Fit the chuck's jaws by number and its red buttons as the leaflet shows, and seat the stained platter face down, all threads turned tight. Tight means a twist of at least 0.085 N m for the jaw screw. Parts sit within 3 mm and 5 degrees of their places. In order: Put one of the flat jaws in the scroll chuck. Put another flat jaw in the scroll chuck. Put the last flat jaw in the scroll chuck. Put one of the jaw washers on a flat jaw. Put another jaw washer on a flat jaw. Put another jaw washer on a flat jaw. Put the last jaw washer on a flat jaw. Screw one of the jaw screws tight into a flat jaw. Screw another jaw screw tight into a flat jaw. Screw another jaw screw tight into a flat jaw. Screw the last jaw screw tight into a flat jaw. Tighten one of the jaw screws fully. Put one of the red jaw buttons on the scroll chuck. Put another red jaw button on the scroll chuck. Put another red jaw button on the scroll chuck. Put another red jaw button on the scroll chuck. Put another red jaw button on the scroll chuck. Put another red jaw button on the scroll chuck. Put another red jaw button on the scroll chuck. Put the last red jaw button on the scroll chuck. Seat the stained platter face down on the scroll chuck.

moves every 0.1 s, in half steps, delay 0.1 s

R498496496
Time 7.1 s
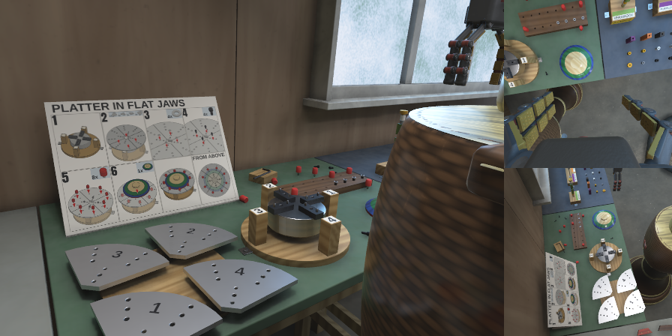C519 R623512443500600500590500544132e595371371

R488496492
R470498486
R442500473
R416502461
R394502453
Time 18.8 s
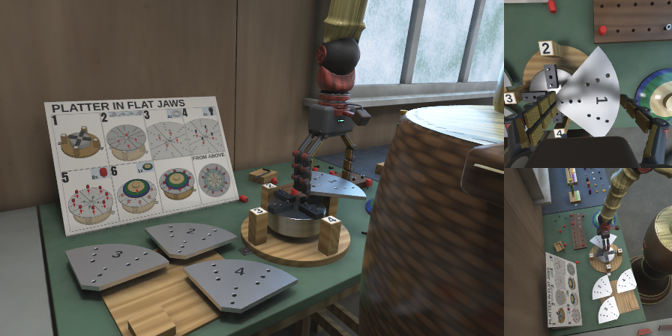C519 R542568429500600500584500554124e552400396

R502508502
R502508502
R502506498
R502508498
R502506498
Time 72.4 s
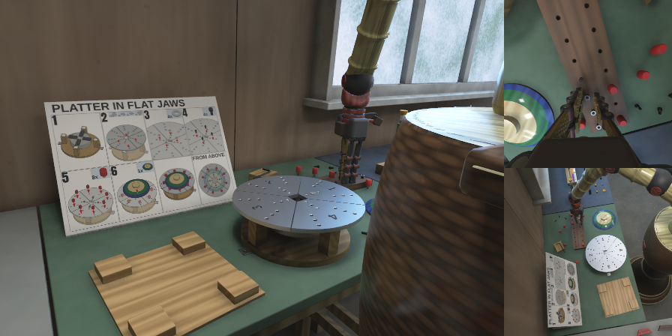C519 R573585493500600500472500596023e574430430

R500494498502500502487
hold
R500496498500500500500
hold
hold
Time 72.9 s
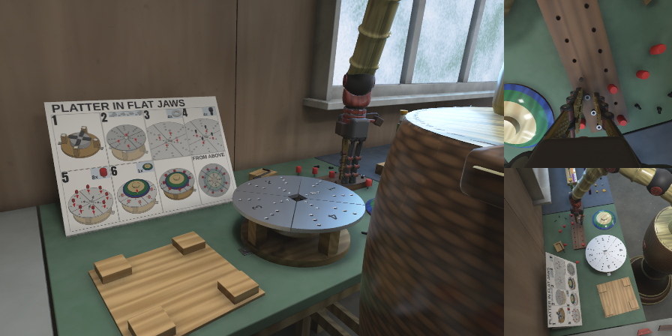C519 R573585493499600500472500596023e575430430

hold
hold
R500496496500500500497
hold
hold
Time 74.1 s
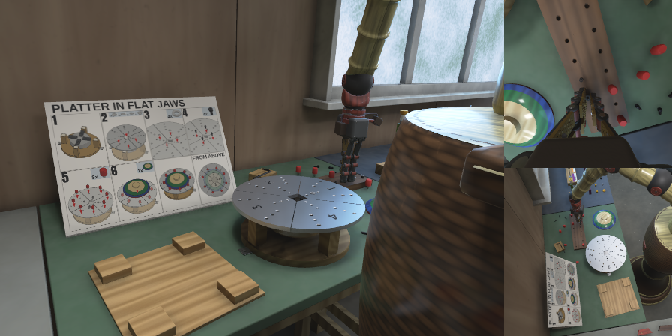C519 R573585493500600500472500596008e574430430

hold
hold
hold
hold
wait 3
R498482496
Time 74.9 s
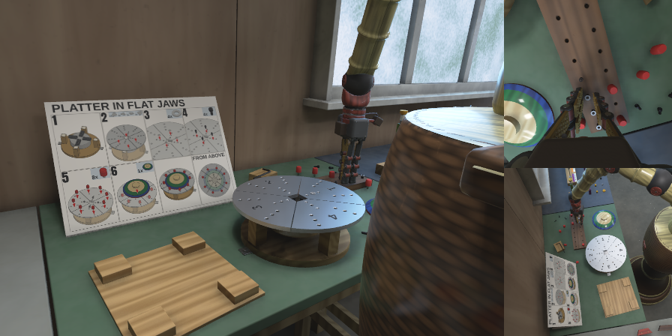C519 R573585493500600500472500596022e574430430

R498466496
R498458498
R500466496
R498480494
R498492496
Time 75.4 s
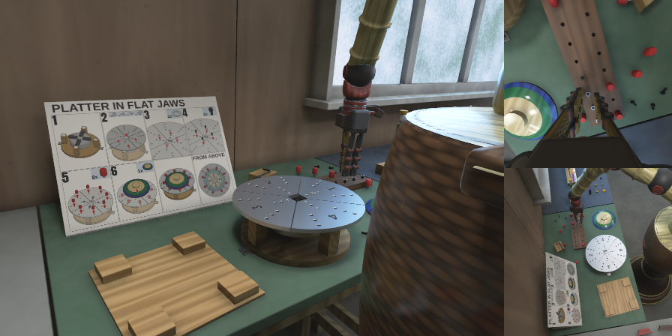C519 R573578493500600500472500596022e574425429

R498506496
R498512498
hold
hold
hold
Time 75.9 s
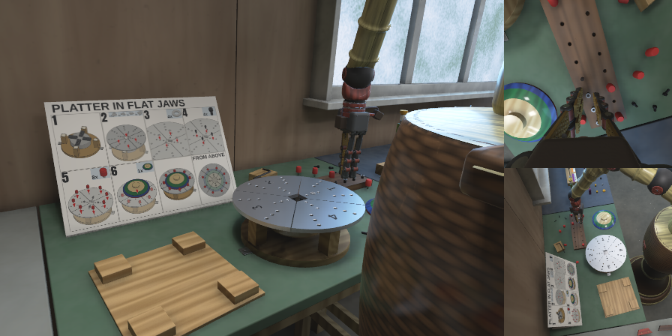C519 R572580493500600499472500596022e574427429

R500496496
hold
hold
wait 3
R500508500
R500518500502500500500
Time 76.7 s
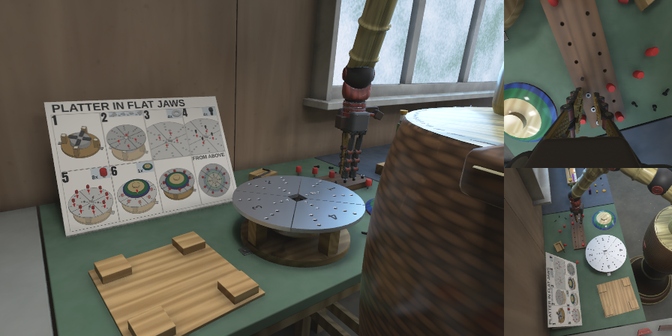C519 R572580493500600500472500596022e574426429

R500524500
R500518500
R500508498
R500500496
hold
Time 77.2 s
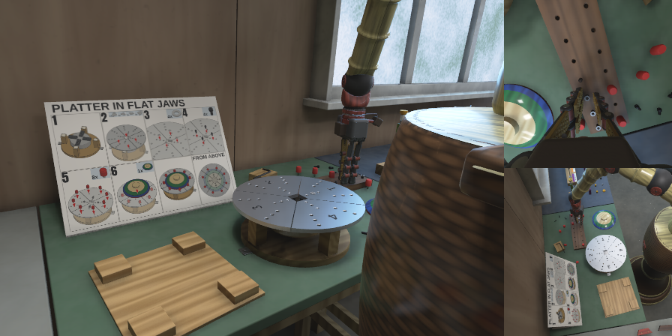C519 R573585493500600500472500596022e574431430

R500496496500500498487
hold
hold
hold
hold
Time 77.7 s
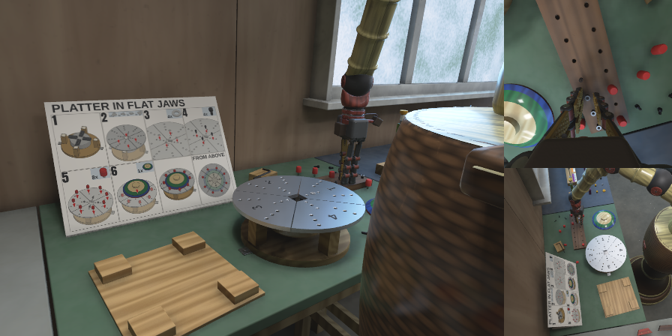C519 R573585493501600500472500596021e574431430

hold
hold
hold
R498484498
R498470496
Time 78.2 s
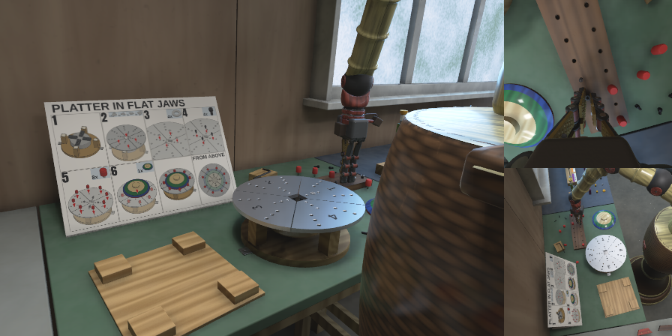C519 R573585493501600500472500596009e574430430

R494446488500496500500
R490432476500492500500
R482416466500488500500
R478412454500486500500
R469428436500486500500
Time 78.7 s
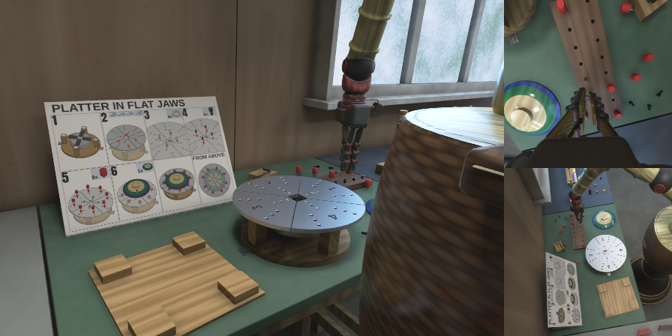C519 R571572490501600501468499595009e573418426

R461454420498486500500
R453480404498484500500
R451490399498484500500
R449496391498486500500
R449496393498486502500
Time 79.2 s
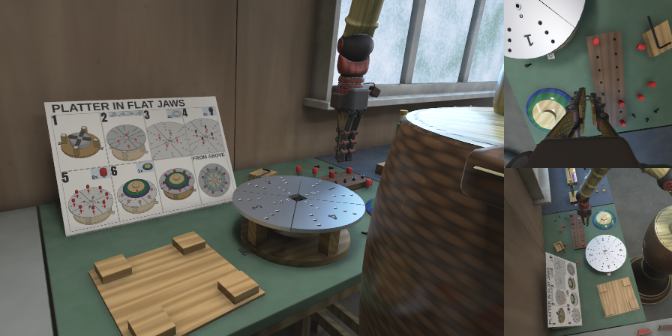C519 R561562470501600501456499590009e567402416

R449498391498486502500
R449498391498486500500
R449496391498486500500
R449496393498484500500
R451496393498484502500
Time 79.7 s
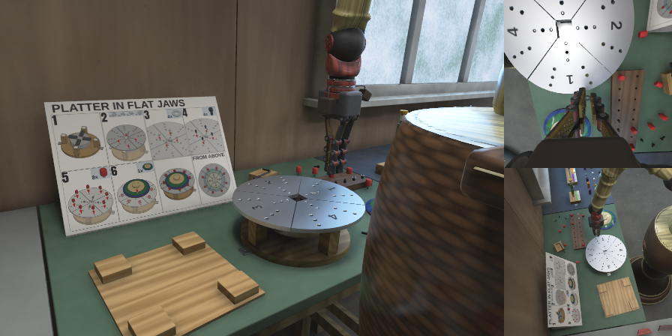C519 R548562444501600501445500584009e557395407

R451498393498486502500
R453498396498486502500
R455498402500486500500
R461498416500488500500
R469500434498492500500
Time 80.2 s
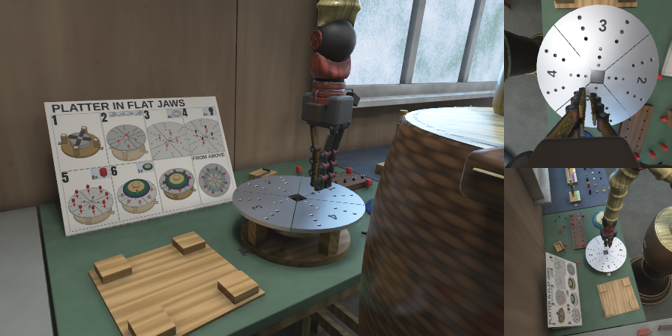C519 R535562418500600501435500576009e544390398

R482506460498496502500
R496514482
R502512496
R502504502500500500500
R502496500
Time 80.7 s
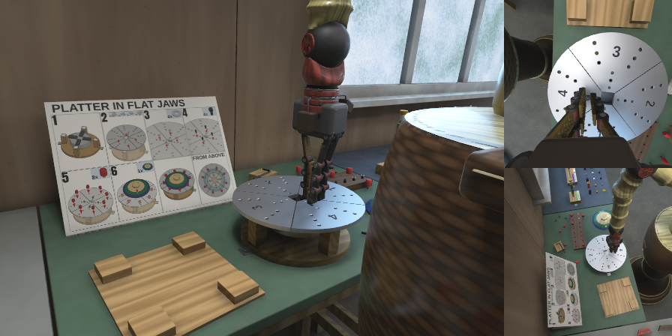C519 R531565409500600500432500573009e538392396

Re492502512
Re494500510
hold
hold
hold
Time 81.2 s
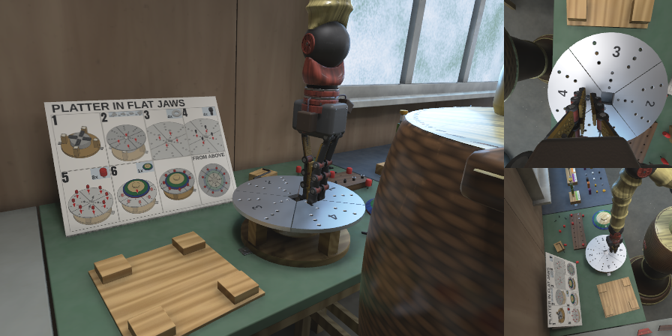C519 R531565408500600500432500573009e537392397

hold
hold
hold
hold
hold
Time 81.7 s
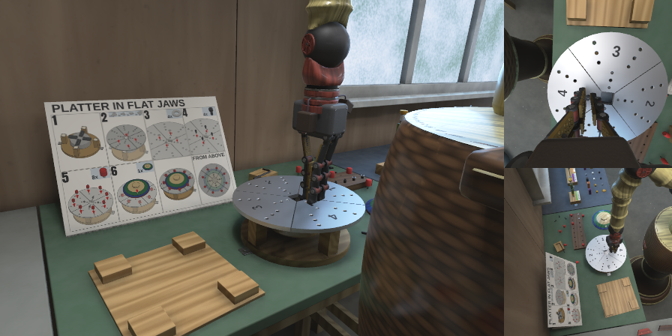C519 R531565409500600500432500573009e537392397

hold
R504498500
R506498500
hold
R504498500
R502498500
hold
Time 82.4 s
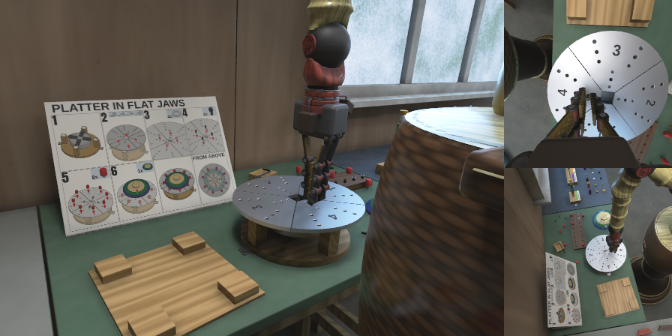C519 R531565409500600500432500573009e538392397

hold
hold
R502504502
R502510504
R502512502
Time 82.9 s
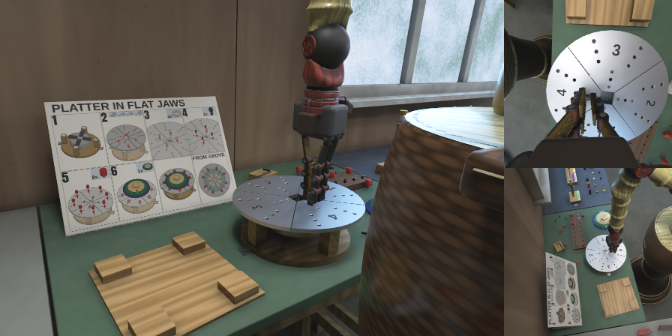C519 R531566409500600500432500573009e537392397

R504508500
R504504500
hold
hold
hold
R502498500500500500508
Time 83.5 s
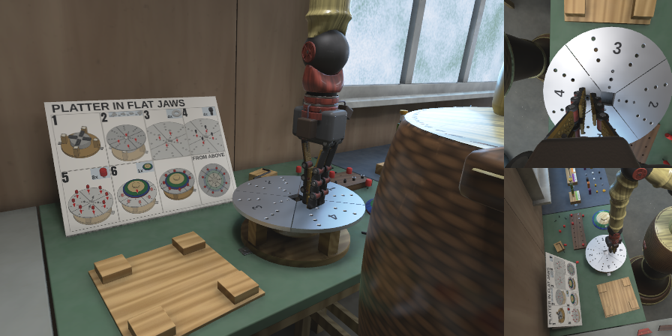C519 R531568410500600500432500573009e537395399

hold
hold
hold
hold
hold
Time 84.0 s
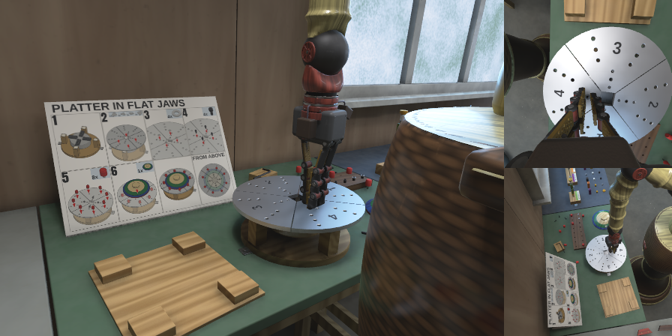C519 R531568410500600500432500573014e537395399

R502498498
hold
hold
hold
R504480502500504500505
R508462508500510500500
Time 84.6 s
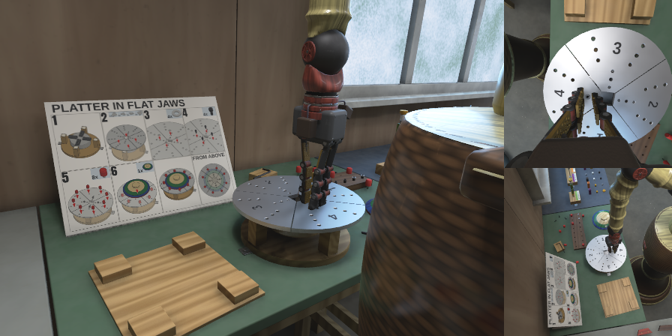C519 R531568410500600500432500573017e537394399

R524462536502522500500
R541476564500536500500
R555490591500546500500
R559496603500550500500
R559498605500550500500
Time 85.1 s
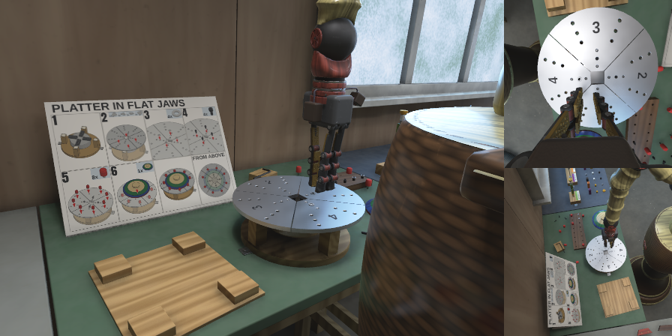C519 R538561421500600500450500587022e547390400

R559498605500550498500
R559496603502552498500
R561498601502552498500
R559496603502550498500
R559498603502550498500
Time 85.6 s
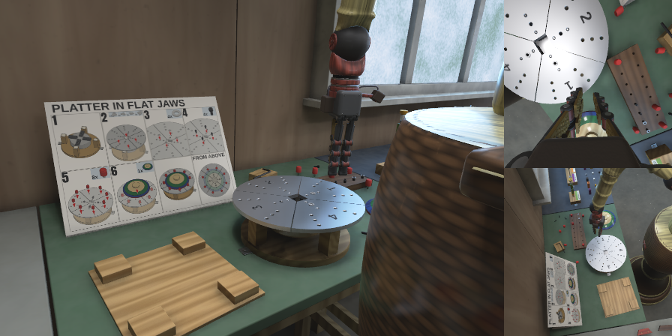C519 R553562447500600500492500600022e560395409

R557498603502550498500
R559498603502552500500
R557496603502550500500
R557496603502550498500
R555500599502550498500
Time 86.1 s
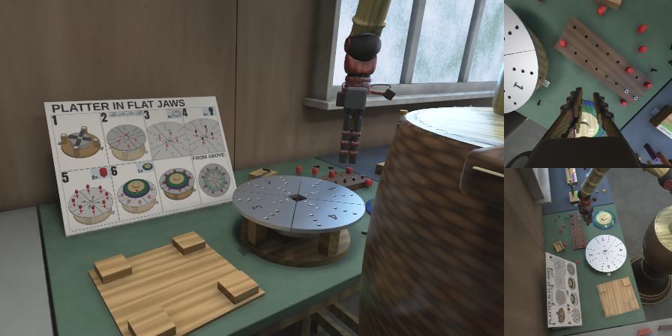C519 R568562474500600499535501593022e571404417

R551510591502550498500
R543534574502550498500
R531556556502546498500
R520570534502540500500
R512564522502532500500
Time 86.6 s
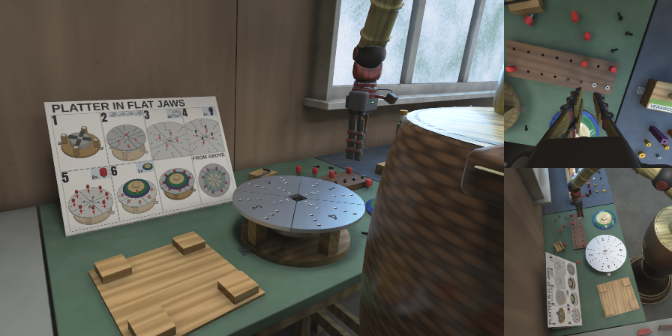C519 R580568495501600499571500570022e578420426

R506548508502520500500
R500532500
R498514496
hold
hold
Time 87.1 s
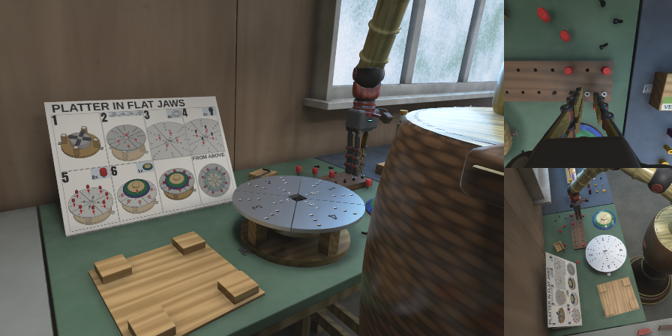C519 R582580498500600499581501558022e580430430

hold
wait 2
R498496496
R496496496
hold
hold
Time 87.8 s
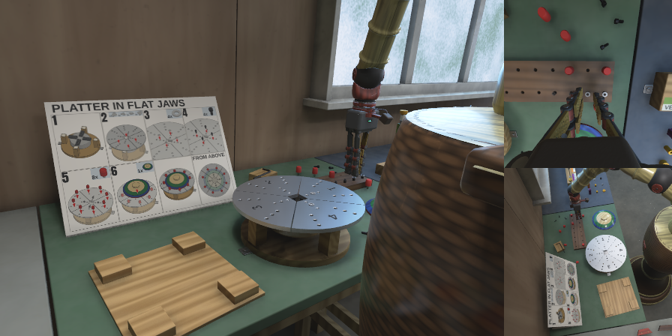C519 R581580498500600499581500558022e580430430

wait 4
R498506498
R500516498
R500522498
R500518498502500500500
hold
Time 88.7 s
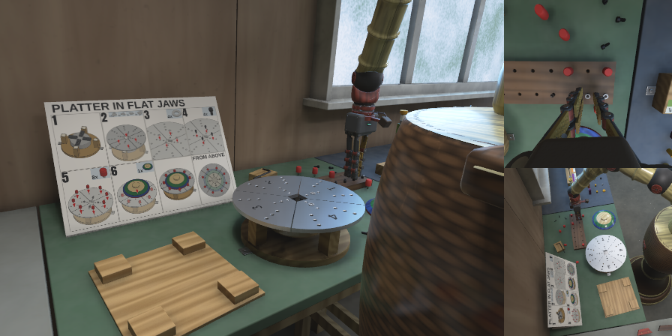C519 R581583498500600499581500558022e580433431

hold
hold
R500496498500500500487
hold
hold
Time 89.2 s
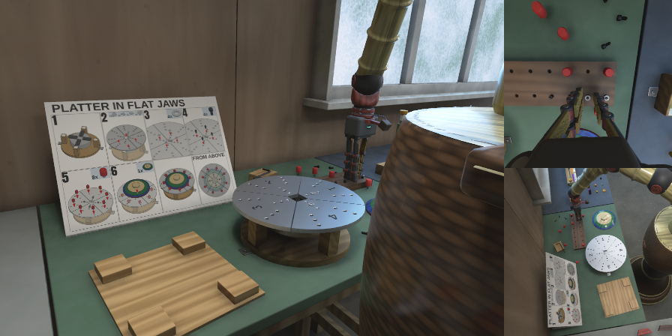C519 R581585498500600500581500558022e580434431

R498496496
hold
hold
hold
R500496498
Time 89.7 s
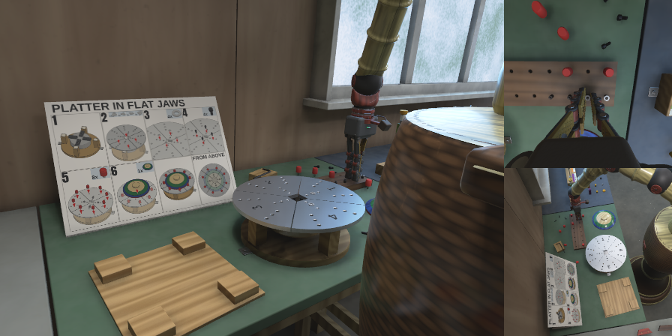C519 R581585498500600500581500558010e580434431

hold
hold
hold
R498484496
R496470494500498498500
R492446490502494498500
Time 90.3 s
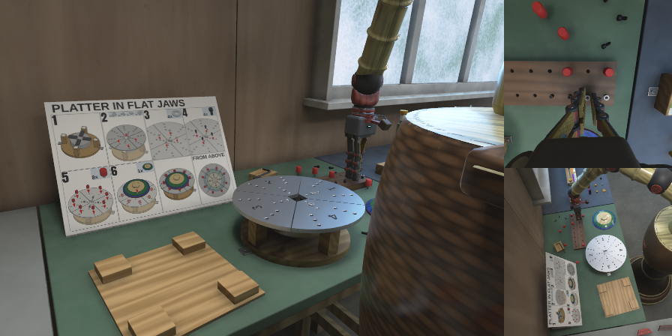C519 R581584498500600500581500559009e580433431

R484432480500490500500
R476416472500488500500
R468414462498486500500
R455430446500484500500
R443454431498482500500
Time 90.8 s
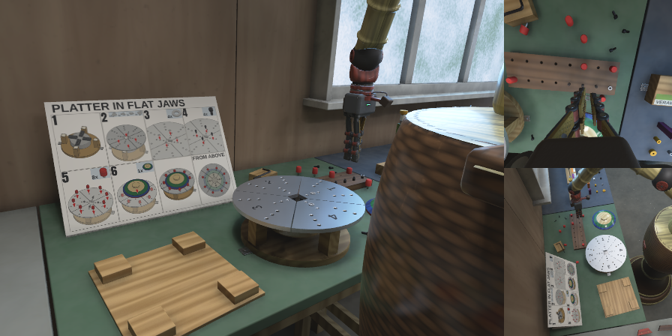C519 R576566493501600501575499566009e577418425

R431478417498482500500
R427490415498484500500
R425498409498484500500
R425498409498484500500
R423496409498484500500
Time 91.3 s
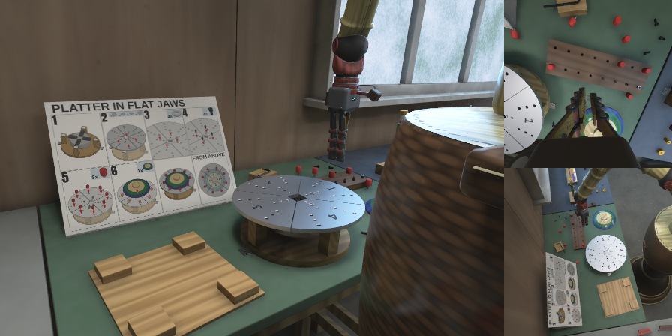C519 R558562473501600501565499576009e566405417

R423494409500484502500
R425496407500482502500
R425496409498482502500
R425498409498484500500
R425496413498484500500
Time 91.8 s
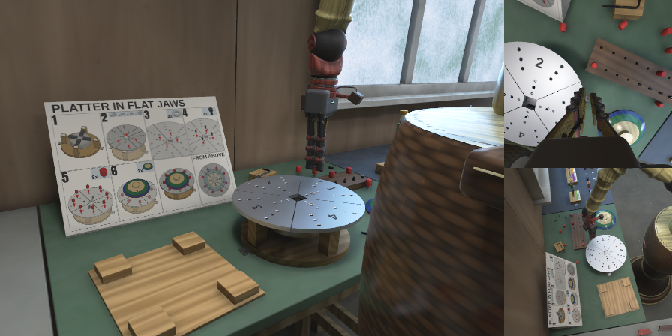C519 R539562450501600501553499585009e553398408

R427498411498484500500
R431496417498484502500
R441498427498488502500
R455500444500490502500
R474508466
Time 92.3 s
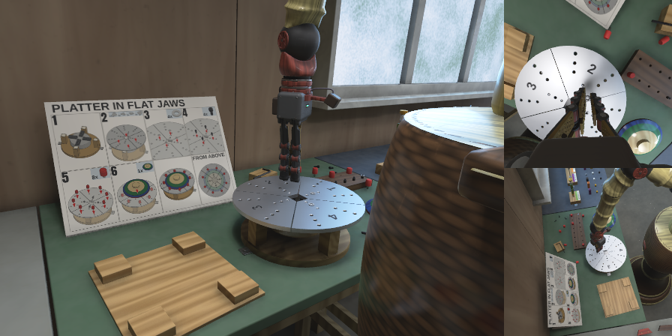C519 R521562430501600500542499591009e539395399

R490514486498496502500
R500510498
hold
hold
hold
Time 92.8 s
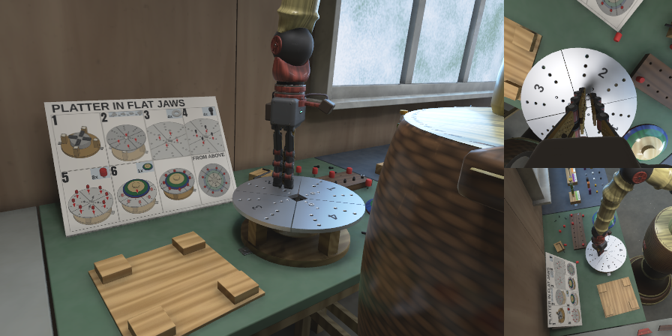C519 R519565428501600500539500592009e535396398

hold
hold
R504498500
R506500502
hold
